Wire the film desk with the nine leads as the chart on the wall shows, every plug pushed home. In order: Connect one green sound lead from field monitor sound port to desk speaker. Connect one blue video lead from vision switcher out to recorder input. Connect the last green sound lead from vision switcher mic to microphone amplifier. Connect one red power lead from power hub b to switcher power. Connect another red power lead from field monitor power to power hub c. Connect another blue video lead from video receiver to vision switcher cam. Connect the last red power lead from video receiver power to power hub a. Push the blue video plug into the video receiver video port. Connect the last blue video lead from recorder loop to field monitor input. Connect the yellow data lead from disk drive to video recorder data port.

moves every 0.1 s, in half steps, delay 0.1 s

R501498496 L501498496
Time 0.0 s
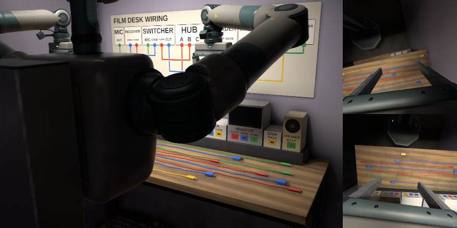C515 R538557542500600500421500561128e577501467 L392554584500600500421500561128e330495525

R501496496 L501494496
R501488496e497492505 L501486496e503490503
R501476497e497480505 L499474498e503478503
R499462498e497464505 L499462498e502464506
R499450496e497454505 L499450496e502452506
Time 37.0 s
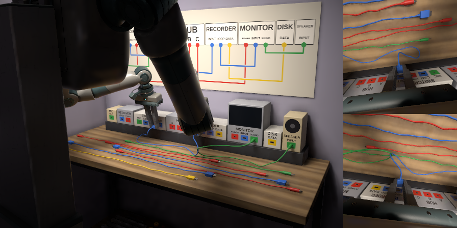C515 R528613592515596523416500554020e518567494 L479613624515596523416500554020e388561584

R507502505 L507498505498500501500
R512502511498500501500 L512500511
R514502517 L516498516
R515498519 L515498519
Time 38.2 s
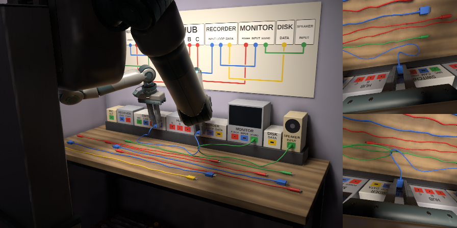C515 R531613596512597520416499554020e519562500 L482612627512597519416500554020e395559586

R502500499 L506500511
hold
hold
hold
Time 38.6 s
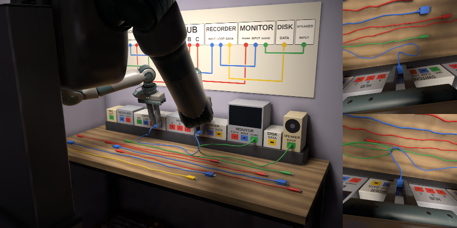C515 R531613597514597522416500554020e519563499 L482613627513597520416500554020e394560586

R503500500502502499500 L511500517
L515500521
L517500527
L521500532
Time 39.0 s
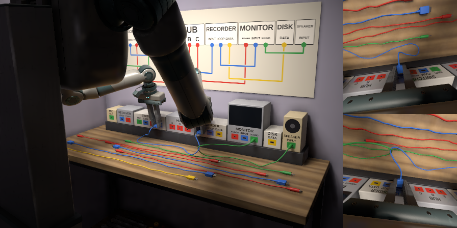C515 R531613597514596522416500554020e519563499 L482613627512597520416500554020e394560586

R503498500 L524500535
L520498528
hold
L517498527
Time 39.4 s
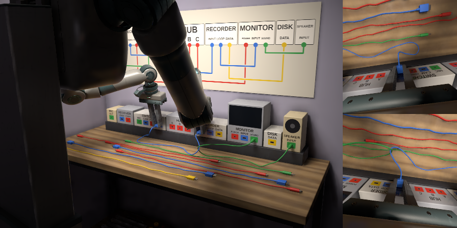C515 R531613597514596522416500554020e519563499 L482613628512597519416499554020e396559587

L510498515508500494500
L503498503
L501498502
hold
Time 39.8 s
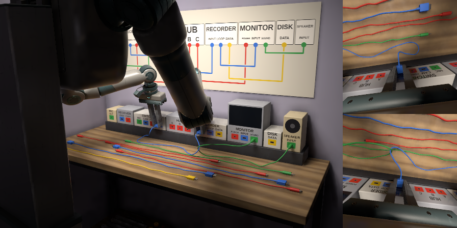C515 R531613597514597522416500554020e519563499 L482613628513597521416499554020e396559586

hold
hold
R506500501502500499510 L504498502503500497510
R506500501502500499508 L504498502503500497508
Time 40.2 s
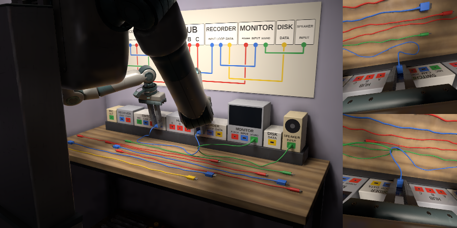C515 R531613597514597522416500554020e519563499 L482613628513597521416500554020e394560586

R503500500 L503498500502500499500
hold
R498494494 L498492494
R495482491 L495480491
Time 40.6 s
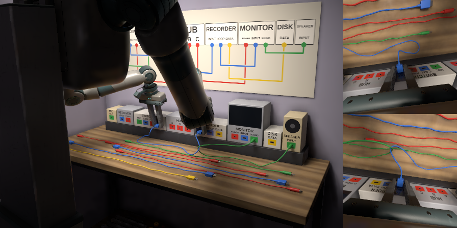C515 R532613598514596522416500554028e519563498 L483613629514597522416500554028e394560586

R499470486500502500500 L493466488500498500500
R513460469501510502500e518504488 L481458487499486498500
R533458449503522503500 L470460486498472494500e480500501
R557470430504532505500 L461474488496460493500
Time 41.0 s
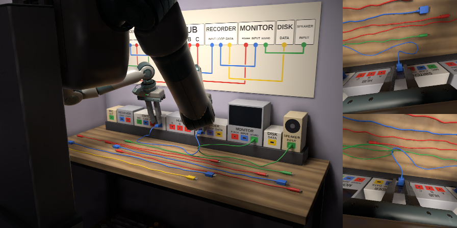C515 R532608595515596522418499557028e520564497 L481608627514596522414501551028e393559586

R572484420505538506500 L457486489498454491500
R581496416506542508500 L457496491498452491500
R585500415508544506500 L458502493498452491500
R585502415507544505500 L458502493497452490500
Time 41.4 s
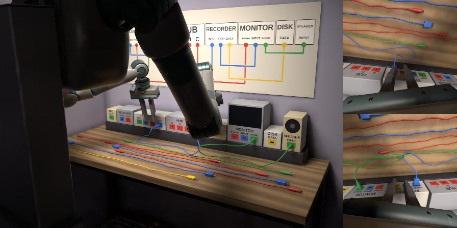C515 R544606582516596522433494574028e524569488 L474606626513596524404506526028e387562584

R585502415507544505500 L458502493500452490500
R584502416508544504500 L458502493500454490500
R585502415508546504500 L458502493502454490500
R585502415508546504500 L458502493502452490500
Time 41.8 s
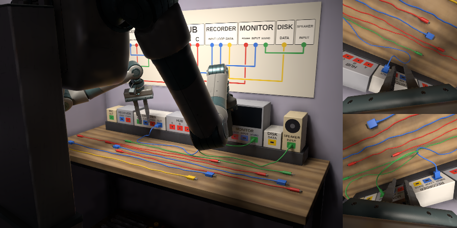C515 R558606568519596522454488588028e527574477 L467606626512596527401513499028e383566579

R585502415508546504500e515514446 L458502493502452490500
R585504415508544501500 L458502493502452490500
R585502415508544501500 L458502493504452492500
R585502415508544501500 L458502493505452493500
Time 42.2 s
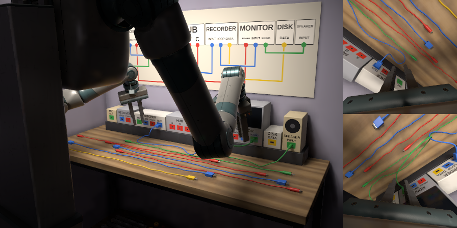C515 R573607553523595522479483596028e529577467 L459607625509595531406519471028e379569572

R585502415510544500500 L457502494505452493500
R584502416509544498500 L457506494505452493500e492520468
R584502416509544498500 L458508496505452493500
R582502414509546498500 L458518493505452496500
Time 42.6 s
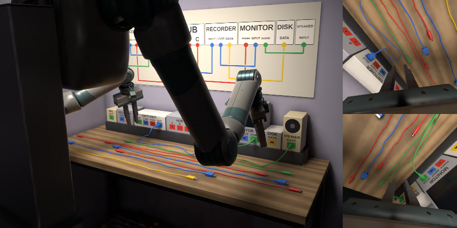C515 R587608539528594521505477597028e530580459 L452608624504594535419524447028e378573566

R584502416509546498500 L461526493503452500500
R581502418507542496500e512502467 L468544493497456505500
R574502423507538496500 L473558496492460509500
R560500438505532496500 L483560496489470512500
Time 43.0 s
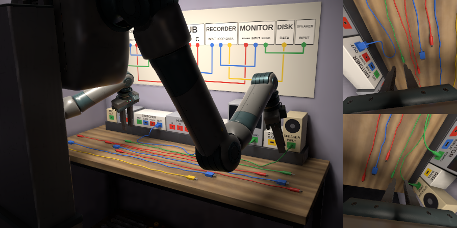C515 R601608525534593517529472592028e531581453 L446614623494594535436524427028e379577561

R544500453505524496500 L492550496488480510500
R527498473503514497500 L497530497492490506500
R511498485 L497514497
hold
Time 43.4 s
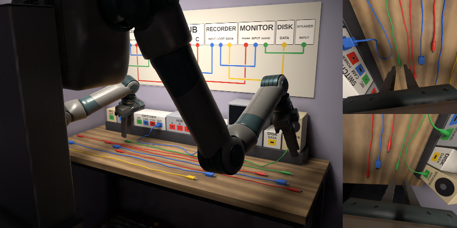C515 R609609518537592515541469586028e532581450 L445622623486595528444516418028e385579559

hold
hold
hold
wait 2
R497498500 L498500501
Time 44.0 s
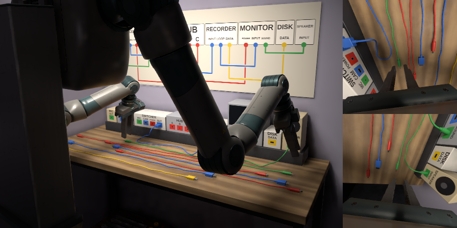C515 R609609518537591515541469586028e532581449 L445622623485595528444516418028e385579559

hold
hold
R497498500
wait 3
R502498496500502500500 L503498497
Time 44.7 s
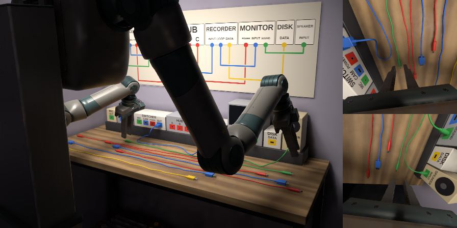C515 R608608518538591515541469586028e531581450 L445622623485595528444516418028e385579559

R507498489 L509498495 B499502502
R513498479 L521498493500502500500 B499504506
R519498469500504500500 L532498492 B498506508
R525498461500506500500 L544498490500504500500e536498510 B497508510
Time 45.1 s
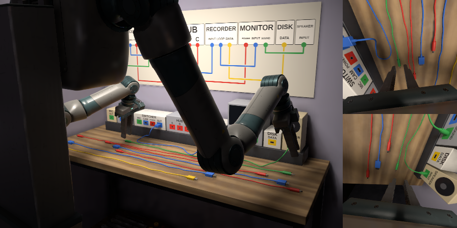C515 R608609518537592515541469586028e531581450 L444622623485595528445516418028e385579559

R533498451500506500500 L557498488500506500500 B497510513
R538496442500508500500 L566498484500508500500 B497511515
R544498436500508500500 L576498484500508500500 B496512517
R550498430500510500500 L586498481500510500500 B495513518
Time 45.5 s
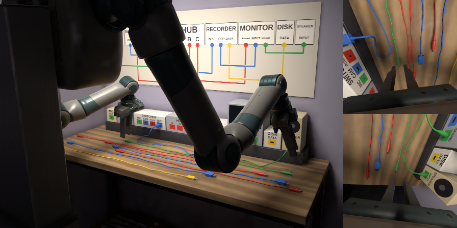C515 R608609519537592515541469586028e530581452 L443622624485595528445515418028e384579560

R554498424499510498500e527492458 L591498479500510500500 B495514519
R556496419499510498500 L594498478500510497500 B495514520
R557498417499510498500 L595498479501510497500e571494508 B495515521
R557498419500510500500 L597498479500512500500e571492506 B494515520
